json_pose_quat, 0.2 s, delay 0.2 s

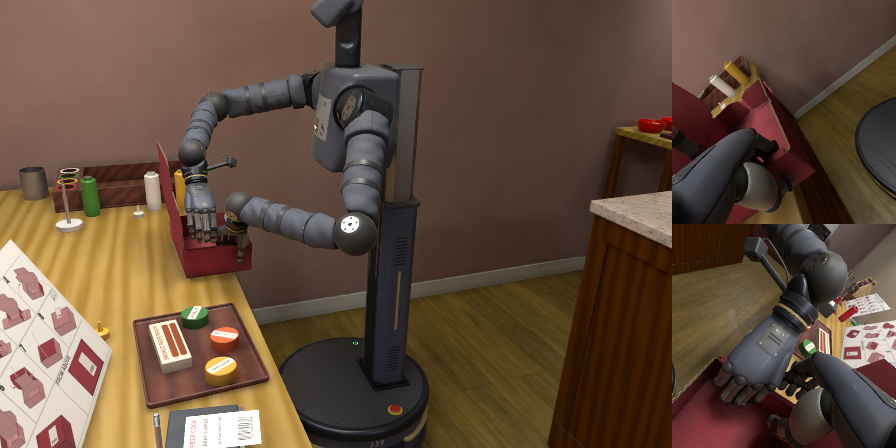R 458 109 890, 0 0 -100, -7 100 0, 33, tips 15 23 125, 21 71 126, 4 70 125, -12 72 121, -28 73 109. L 383 126 818, 1 -4 -100, -6 100 -4, 3, tips 16 -43 122, 21 -61 125, 4 -61 124, -12 -62 121, -27 -62 109. Base. Camera 554 1522 1480, -28 -88 -37, -96 29 2
{"right": {"position": [0.458, 0.109, 0.890], "rotation": [0.001, 0.037, -0.999, 0.000], "gripper": 0.033, "thumb": [0.015, 0.023, 0.125], "index": [0.021, 0.071, 0.126], "middle": [0.004, 0.070, 0.125], "ring": [-0.012, 0.072, 0.121], "little": [-0.028, 0.073, 0.109]}, "left": {"position": [0.383, 0.126, 0.818], "rotation": [0.002, -0.032, 0.999, -0.019], "gripper": 0.003, "thumb": [0.016, -0.043, 0.122], "index": [0.021, -0.061, 0.125], "middle": [0.004, -0.061, 0.124], "ring": [-0.012, -0.062, 0.121], "little": [-0.027, -0.062, 0.109]}, "base": [0.000, 0.000, 0.000]}

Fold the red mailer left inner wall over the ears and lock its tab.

{"right": {"position": [0.462, 0.105, 0.881], "rotation": [0.001, 0.045, -0.999, 0.000], "middle": [0.004, 0.071, 0.125], "little": [-0.027, 0.074, 0.109]}, "left": {"position": [0.383, 0.127, 0.814], "rotation": [0.001, -0.032, 0.999, -0.016], "gripper": 0.000, "thumb": [0.020, -0.078, 0.100], "index": [0.020, -0.043, 0.117], "middle": [0.005, -0.054, 0.120], "ring": [-0.012, -0.059, 0.120], "little": [-0.027, -0.061, 0.109]}}
